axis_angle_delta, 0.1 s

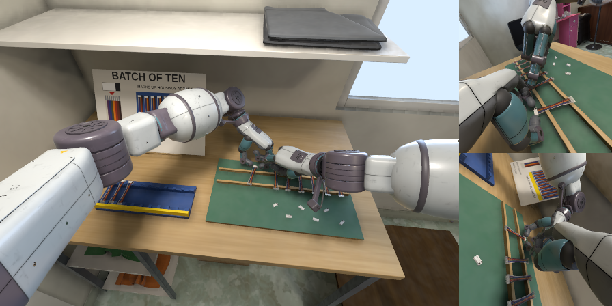R 666 -190 70, 40 -15 -90, 68 72 18, 0, tips 44 96 117, 40 135 150, 7 50 81. L 732 -97 14, -31 4 -95, 28 96 -5, 9, tips 24 -37 133, 26 -79 135, 8 -54 93. Base. Head 0 46. Camera 201 -2 630, 70 0 -72, 0 -100 0

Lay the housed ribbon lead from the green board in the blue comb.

right position: 0.1 0.1 -0.2; rotation: -0.48 0.82 -0.31 0.3; thumb: 0.0 0.0 0.0; index: 0.0 0.1 0.0; middle: 0.0 0.0 0.0
left position: 0.1 0.1 -0.2; rotation: -0.52 0.86 0.02 0.1; gripper: 0.9; thumb: 0.0 0.0 0.0; index: 0.0 0.0 0.0; middle: 0.0 0.0 0.0
base: 0.0 0.0 0.0
